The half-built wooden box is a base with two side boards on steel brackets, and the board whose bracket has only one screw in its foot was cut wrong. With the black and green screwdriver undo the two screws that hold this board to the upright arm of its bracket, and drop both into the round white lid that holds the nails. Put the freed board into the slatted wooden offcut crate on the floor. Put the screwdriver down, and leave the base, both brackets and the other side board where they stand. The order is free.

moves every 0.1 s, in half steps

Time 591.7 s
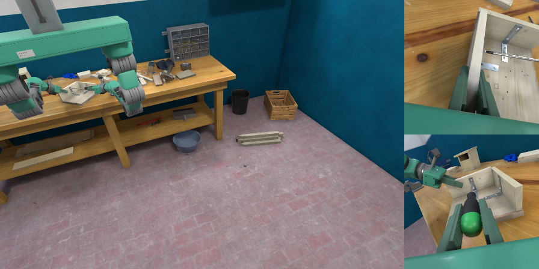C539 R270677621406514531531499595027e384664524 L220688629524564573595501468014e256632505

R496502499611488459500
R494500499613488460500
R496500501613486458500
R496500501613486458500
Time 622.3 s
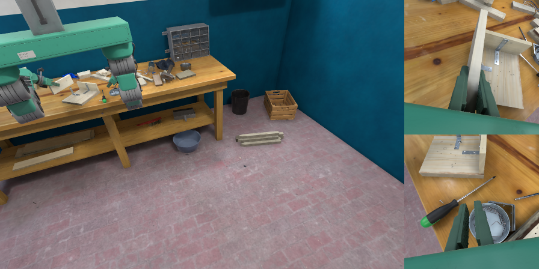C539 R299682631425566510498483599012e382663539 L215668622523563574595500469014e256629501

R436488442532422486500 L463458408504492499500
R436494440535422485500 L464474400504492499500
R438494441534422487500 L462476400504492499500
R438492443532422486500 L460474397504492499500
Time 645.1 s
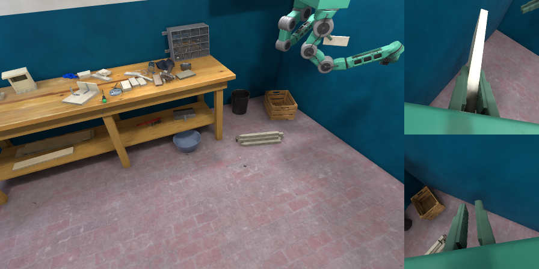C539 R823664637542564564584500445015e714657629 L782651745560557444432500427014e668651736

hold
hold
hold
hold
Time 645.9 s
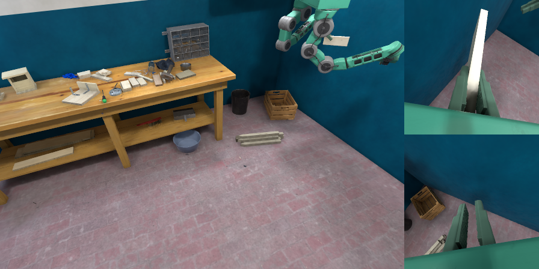C539 R823665636542564564584500445015e714657629 L782651745560558444432500427014e669651736

R500512500e500512500 L500510500e500512500
R500522500e500524500 L500522500e500524500
R500532500e500534500 L500532500e502534500
R500540500e500538500 L500540500e500538500
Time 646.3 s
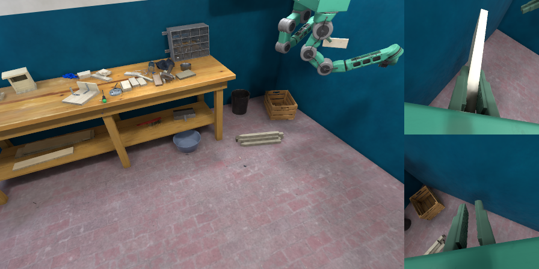C539 R823670636542564564584500445015e714661629 L782657745560558444432500427014e669655736

R500550500e498544502 L500550500e496542497
R500552500e498546502 L500552500e496542497
R500548500e500544500 L500546500e498542500
R500542500e500542500 L500542500e500542500
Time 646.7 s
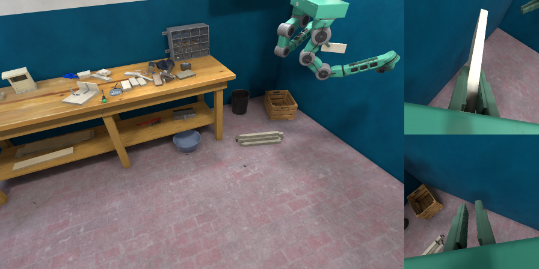C539 R823680636542564564584500445015e714670629 L782667745560557444432500427014e668663735

R500540500e500542500 L500540500e500542500
R500544500e500542500 L500544500e500544500
R500542500e500542500 L500540500e500542500
R500542500e500542500 L500542500e500542500
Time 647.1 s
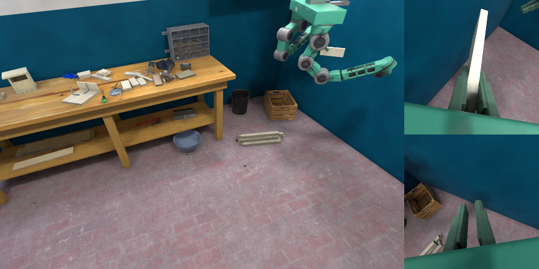C539 R823689636542564564584500445015e714679629 L782676745560557444432500427014e668672735

R500540500e500542500 L500540500e500542500
R500542500e500542500 L500542500e500542500
R500542500e500542500 L500540500e502542500
R500542500e500542500 L500542500e500542500
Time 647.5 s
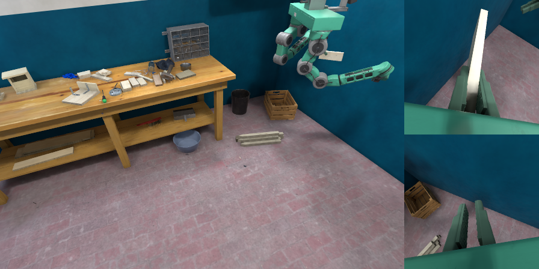C539 R823698636542564564584500445015e714688629 L782685745560558444432500427014e668681735

R500540500e500542500 L500538500e502542500
R500540500e500542500 L500540500e502542500
R500540500e500540500 L500540500e500542500
R500540500e500540500 L500540500e500540500
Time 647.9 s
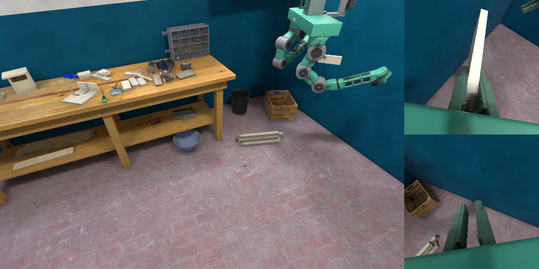C539 R823707636542564564584500445015e714696629 L782693745560558444432500427014e668690735

R500542500e500540500 L500540500e500538500
R500540500e500540500 L500540500e500538500
R500540500e500540500 L500538500e500540500
R500538500e500540500 L500538500e502540500
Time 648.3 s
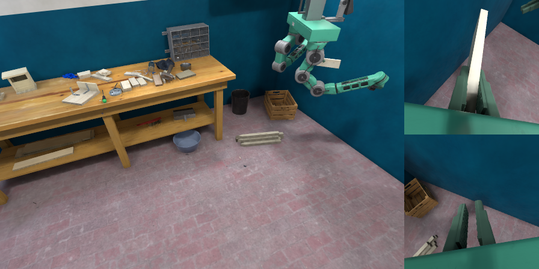C539 R823715636542564564584500445015e714705629 L782702745560558444432500427014e668698735

R500536500e502540500 L500536500e502540500
R500528500e504536499 L500528500e504538503
R502518500e504526499 L500518500e504530503
hold
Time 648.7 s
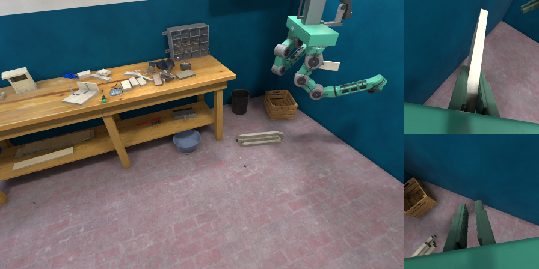C539 R823720636542564564584500445015e714712629 L781707745560558444432500427014e669706736

hold
R500502500
hold
hold
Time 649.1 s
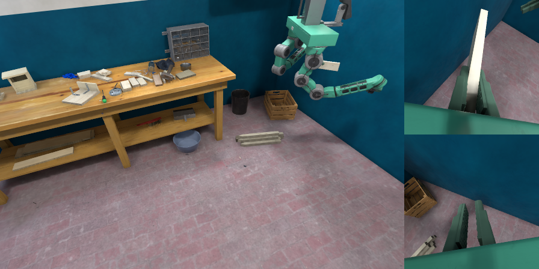C539 R823720636542564564584500445015e715712629 L781707745560558444432500427014e669706736

hold
Re500498500 L484532530501488506500e492508475
L467566558500474512500
L458582571500468516500
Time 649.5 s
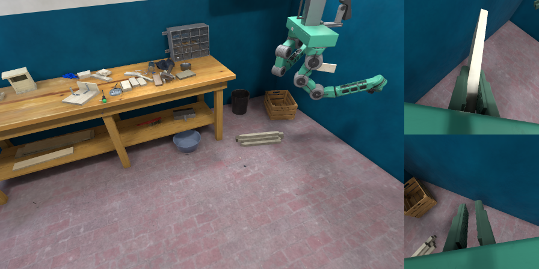C539 R823720637542564564584500445015e714712629 L777715753563561451441496420014e667707730

L458582569502468516500
L459584573504468517500
L459582573504468517500
L457580573504466517500
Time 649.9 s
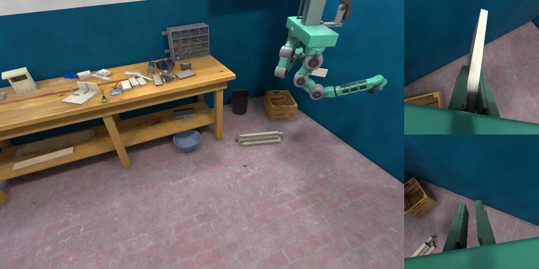C539 R823720636542564564584500445015e714712629 L768732767565569467461492408014e669705717

L455582572504466517500
L455582572502468516500
L455584572502468516500
L457582573504466517500
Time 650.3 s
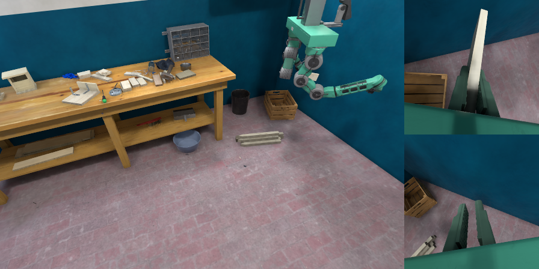C539 R823720636542564564584500445015e714712629 L759749782562576482485489402014e677705709

L453584574504466517500
L451582574504468517500
L451582572504468517500
L453580572504466517500
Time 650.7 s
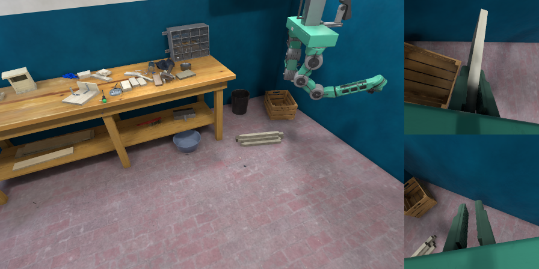C539 R823720636542564564584500445015e714712629 L749766796556583497509490401014e686708707

L453580572504466517500
L451582572504468517500
L451580572504468517500
L449580572504466517500
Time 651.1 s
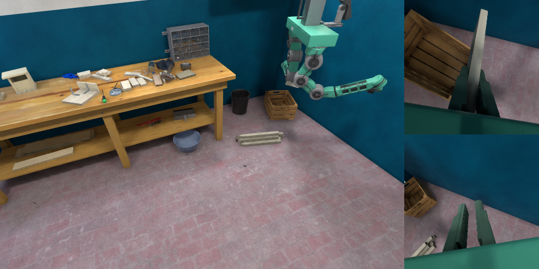C539 R823720636542564564584500445015e714712629 L738783811545589510533494406014e693713712

L449580572502466516500
L449580572502468516500
L452572566504470517500
L470546542503480510500
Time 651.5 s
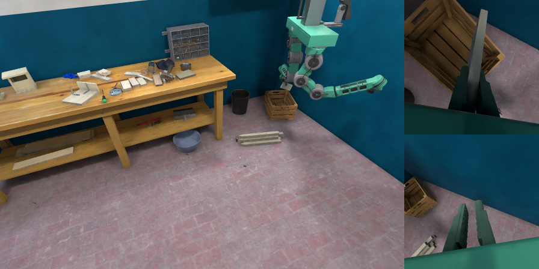C539 R823720637542564564584500445015e714712629 L728799824532593519553499415014e696719720

L488516516
L498502502502498502500
hold
hold
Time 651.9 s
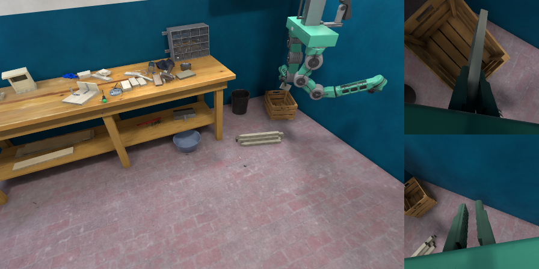C539 R823720636542564564584500445015e714712629 L728800825531593520554500416014e696720721

hold
L495544505497504504500
L489588507495508507500
L487608508495508507500
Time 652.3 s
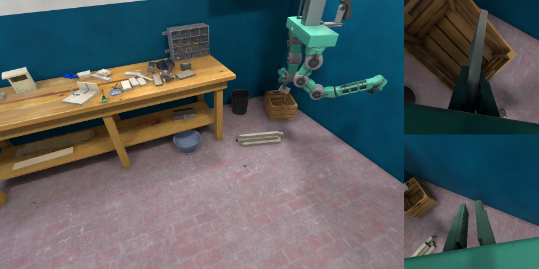C539 R823720636542564564584500445015e714712629 L726811826528594516551499414014e697722725

L491604509497506508500
L493604503
L498606500
L498606500
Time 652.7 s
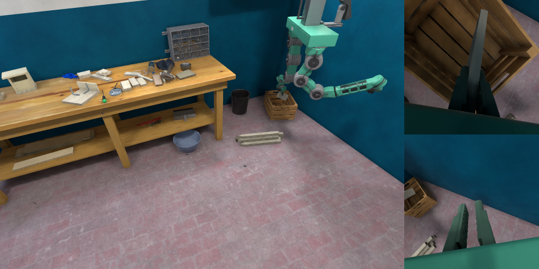C539 R823720636542564564584500445015e714712629 L725834826526595514549499413014e698726734

L498604500
L500604500
L500602502
L500598500
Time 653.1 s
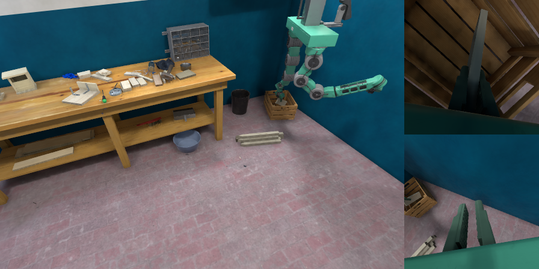C539 R823720636542564564584500445015e714712629 L725856826526595514549500413014e700730747

L500586500
L500566500
L500548502
L500540500
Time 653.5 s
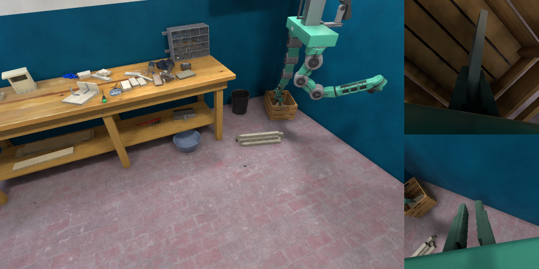C539 R823720636542564564584500445015e714712629 L725869827526595515549500413014e702731763

L500536500
L500522500
hold
hold
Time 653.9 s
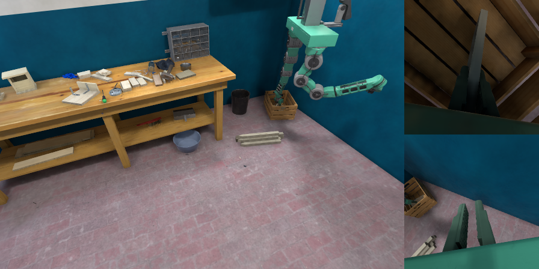C539 R823720637542564564584500445015e714712629 L725873827526595515550500413014e703730772

hold
hold
L500500502500500500532
hold
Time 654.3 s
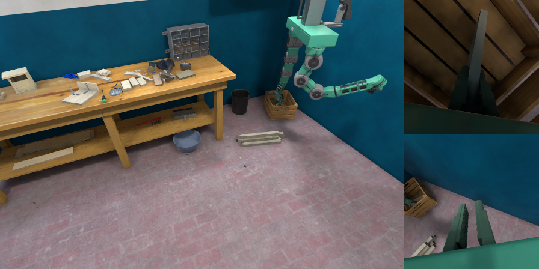C539 R823720636542564564584500445015e714712629 L725873826526595515549500413014e703730772

hold
hold
hold
hold
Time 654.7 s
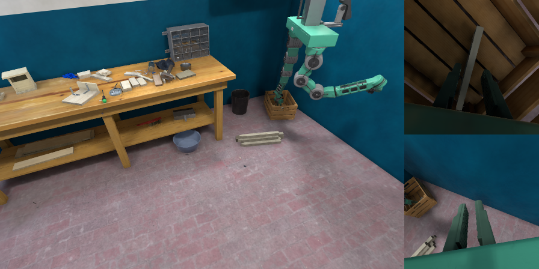C539 R823720636542564564584500445015e714712629 L725873826526595515550500413041e703730773

hold
hold
L500486500
L500462500
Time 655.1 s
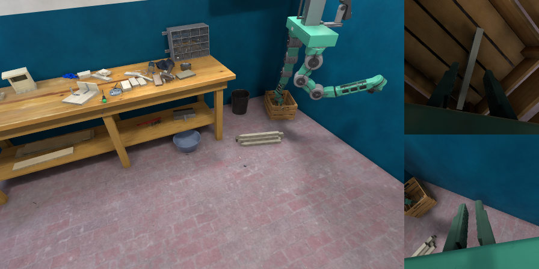C539 R823720637542564564584500445015e714712629 L725871827526595515549500413046e703730770

L501444496
L499434496
L500424500
L501410504
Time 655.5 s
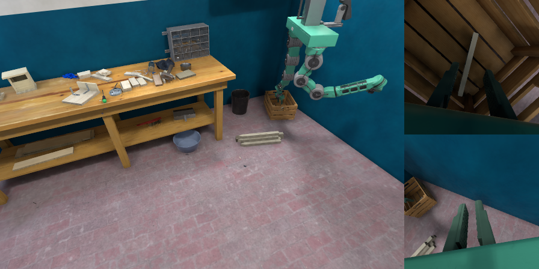C539 R823720636542564564584500445015e714712629 L725857826526595515550500413046e700731752

L501398504
L500394500
L500390498
L500390500
